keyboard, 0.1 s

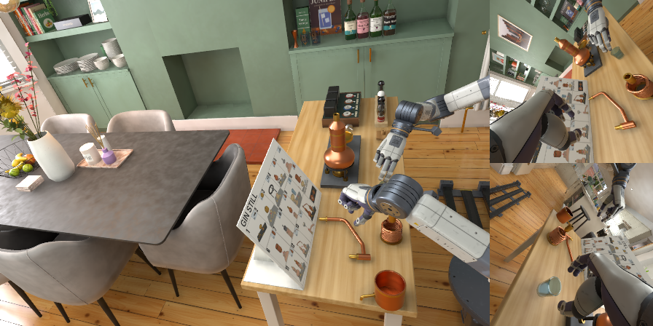R 335 802 918, -31 95 1, -51 -16 -84, 58, tips 15 10 124, 24 83 125, 7 83 125, -10 41 66, -21 39 59. L 154 687 635, -33 94 10, 10 14 -98, 14, tips 15 -26 124, 16 -67 126, 6 -44 74, -10 -40 66, -21 -39 59. Base. Camera 899, -13 58 81, 98 21 0

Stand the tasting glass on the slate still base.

R> d2 f4 s2 L> x1
